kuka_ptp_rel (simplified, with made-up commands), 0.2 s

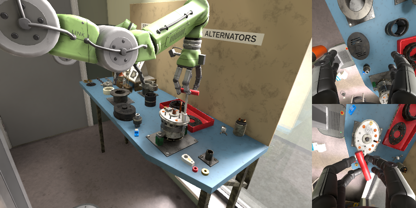R joints -5 -5 66 52 120 147 111, 524 -155 265, 0 0 -100, 97 25 0, 20, tips 14 -28 148, 18 8 144, -18 27 147, -18 -13 144. L joints 4 -7 42 77 122 145 -82, 480 226 194, 0 0 -100, 94 -34 0, 126, tips 18 73 147, 18 -74 147, -18 -74 147, -18 74 147. Torso joints 848. Base. Camera 64 -592 500, 54 73 -43, 82 -58 4

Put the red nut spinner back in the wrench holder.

R: PTP_REL {A1 -0.43, A2 -0.27, A3 0.09, A4 0.26, A5 -0.19, A6 0.09, A7 0.19}
R: GRIP(15.3)
